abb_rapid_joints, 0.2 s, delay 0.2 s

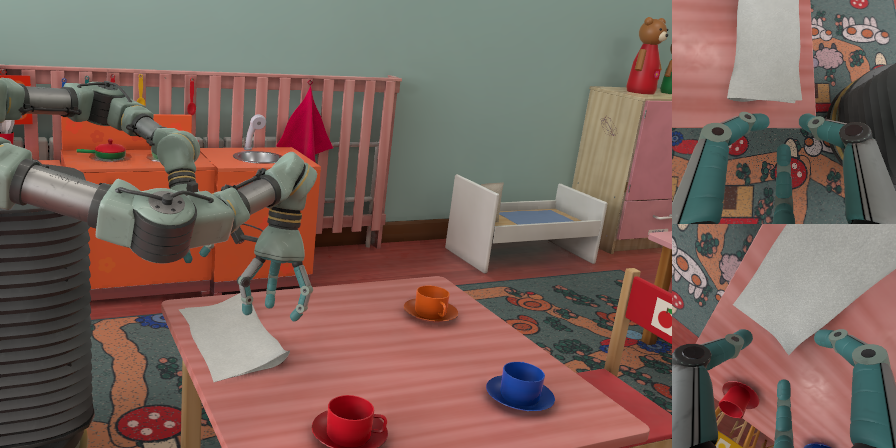R joints 72 30 -64 68 123 -144 75, 575 -289 564, -15 -15 -98, 96 21 -18, 79, tips 0 -48 146, 41 24 147, -41 24 147. L joints 84 34 -100 100 -93 54 -107, 496 22 559, 0 -58 -81, -87 -41 29, 40, tips 0 28 146, 24 -14 146, -24 -14 147. Torso joints 19. Camera 160 -1449 1128, 40 87 -31, 92 -39 8
T_ROB_R: MoveAbsJ [72.3,30.4,-63.7,67.9,123.2,-143.9,75.3], vmax, fine, tool0;
T_ROB_R: g_MoveTo 79.4;
T_ROB_R: Set_thumb [0.0,-48.2,146.4];
T_ROB_R: Set_index [40.8,23.7,146.8];
T_ROB_R: Set_middle [-41.4,23.7,146.6];
T_ROB_L: MoveAbsJ [84.3,34.1,-99.6,99.6,-92.9,53.9,-106.6], vmax, fine, tool0;
T_ROB_L: g_MoveTo 40.0;
T_ROB_L: Set_thumb [0.0,28.2,146.3];
T_ROB_L: Set_index [24.0,-13.9,146.3];
T_ROB_L: Set_middle [-24.2,-14.3,146.8];
Set_torso [19.5];

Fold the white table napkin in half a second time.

T_ROB_R: MoveAbsJ [71.1,30.3,-62.9,76.9,120.0,-139.0,60.5], vmax, fine, tool0;
T_ROB_R: g_MoveTo 79.8;
T_ROB_R: Set_thumb [0.0,-48.4,146.2];
T_ROB_R: Set_index [41.1,23.8,146.9];
T_ROB_R: Set_middle [-41.7,23.8,146.6];
T_ROB_L: MoveAbsJ [84.0,34.3,-99.3,99.5,-92.3,53.8,-107.3], vmax, fine, tool0;
T_ROB_L: g_MoveTo 40.2;
T_ROB_L: Set_thumb [0.0,27.5,146.3];
T_ROB_L: Set_index [24.2,-13.9,146.2];
T_ROB_L: Set_middle [-24.3,-14.4,146.7];
